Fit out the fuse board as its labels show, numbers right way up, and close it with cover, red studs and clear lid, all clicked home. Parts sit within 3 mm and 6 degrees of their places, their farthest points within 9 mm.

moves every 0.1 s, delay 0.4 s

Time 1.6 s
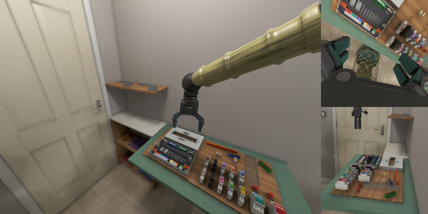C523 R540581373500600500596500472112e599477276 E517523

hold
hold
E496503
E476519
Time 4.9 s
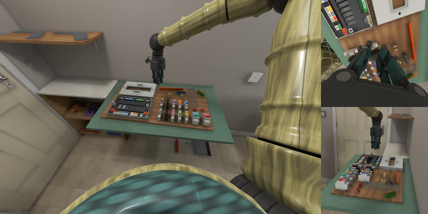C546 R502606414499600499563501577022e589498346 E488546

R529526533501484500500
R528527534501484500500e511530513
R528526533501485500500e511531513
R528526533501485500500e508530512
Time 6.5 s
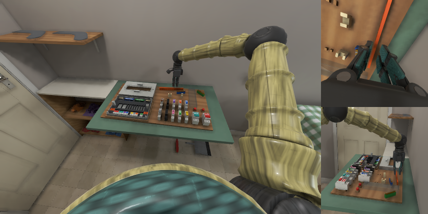C546 R537639455500600500502500600022e602536364 E488546

hold
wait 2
R500503499
R500508499
R501514500
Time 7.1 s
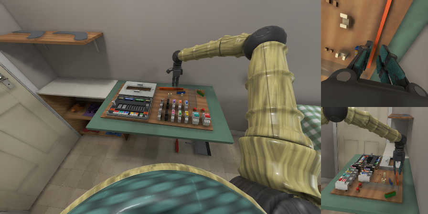C546 R537638456500600500502500600022e601535364 E488546

R501518500500499500500
R501518500
R500514500
R499507500
R499503499
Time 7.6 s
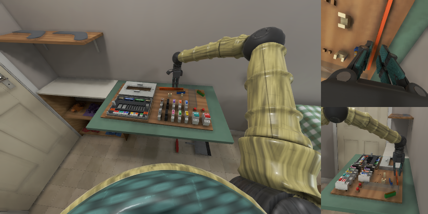C546 R537642456500600500503500600022e601537365 E488546

hold
hold
R500499500500500499478
hold
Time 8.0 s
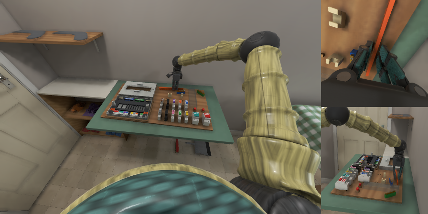C546 R537648456500600500502500600022e600540366 E488546

R499499500500500500500
hold
hold
hold
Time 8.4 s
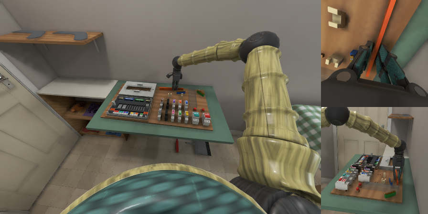C546 R538648456500600500502500600016e600540366 E488546

R500494499e504500499
R499486499
R497474498
R493465494
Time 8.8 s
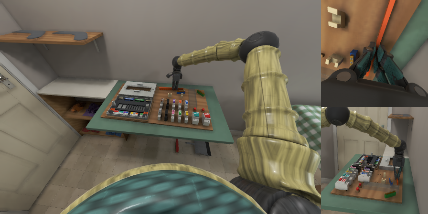C546 R537648456500600500502500600008e600540366 E488546

R482463485500501500500
R471470476e497478492
R463482470500501500500e493482495
R460492466499502500500e488484497
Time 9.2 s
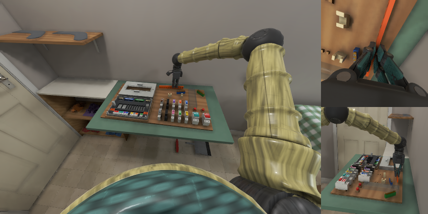C546 R537641455500600500502500600007e601537365 E488546

R459497465499502500500e485485498
R459498465e483487499
R458498465500501500500e482487499
R458498465500502500500
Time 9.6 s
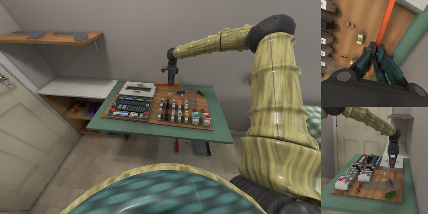C546 R524631444500600501503499600007e599528362 E488546

R458498465499502501500
R459498466499502501500
R459498466e476489499
R459498466500501500500e475491500
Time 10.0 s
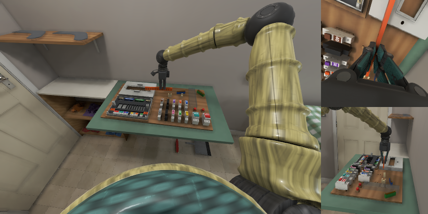C546 R506630429501600501506499600007e592521361 E488546

R458498465500501500500e473490499
R458498465500502500500e471489498
R459498466
R459498466499502501500
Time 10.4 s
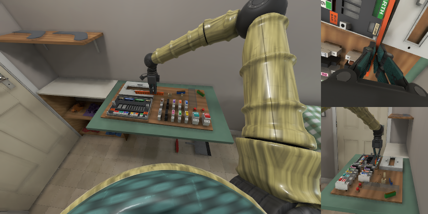C546 R489629414500600500508500600007e581515360 E488546

R459499466
R460503466500501500500e467495497
R467515472500501500500
R476528479
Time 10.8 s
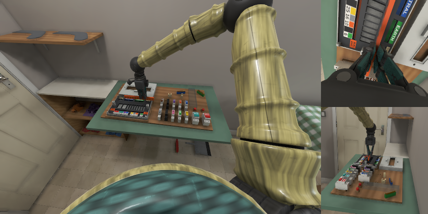C546 R471629399501600500510500599007e568511359 E488546

R487530489
R495524497
R499514500
R501507500
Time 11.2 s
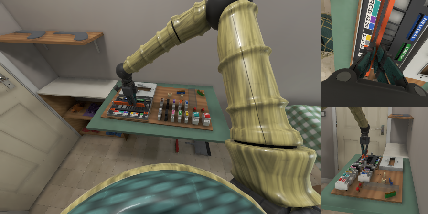C546 R456633386501600500513500599007e554509358 E488546

R501503500
hold
hold
hold
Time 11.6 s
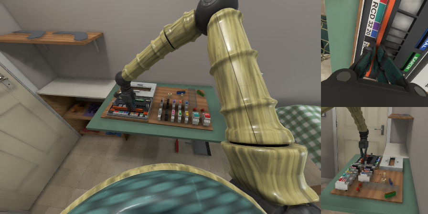C546 R453642384500600500513500599007e547513360 E488546

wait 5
R502501500500501501500e505504503
R503503500e507505504
R502503500499500501500e504503502
R500502500e500502501
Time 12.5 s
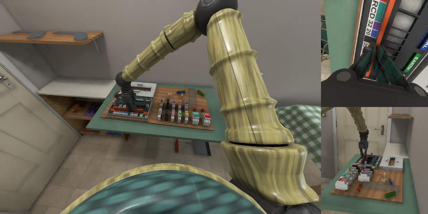C546 R454643384500600500513500599007e547513360 E488546

R499501500500500500500e499502501
R500502500
R500504499
R500506499
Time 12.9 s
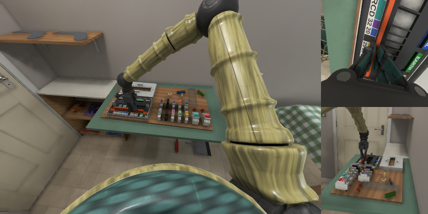C546 R454644384499600499513501599007e548514361 E488546

R500507500
R500506500
R500503500
hold
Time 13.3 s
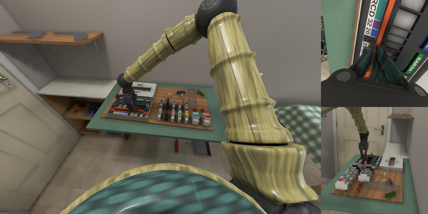C546 R454645384499600499513501599008e548515362 E488546

hold
R501505500
R501509500
R500513500
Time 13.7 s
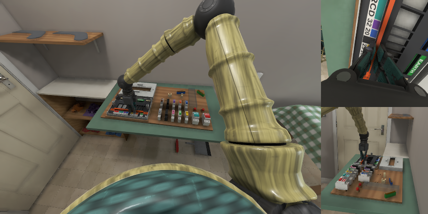C546 R454647384500600499513501599008e547516362 E488546

R500517500
hold
hold
R501510500
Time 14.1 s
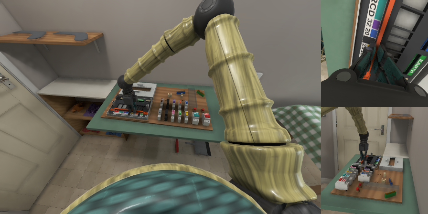C546 R454647385499600499513501599008e546516363 E488546

R501504500
R501501500
R500499500
hold
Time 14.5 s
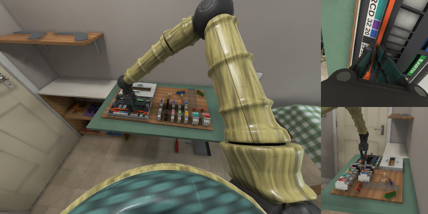C546 R454647385499600500513501599007e546516363 E488546

hold
R500499500500500500510
R500499500500500500507
hold
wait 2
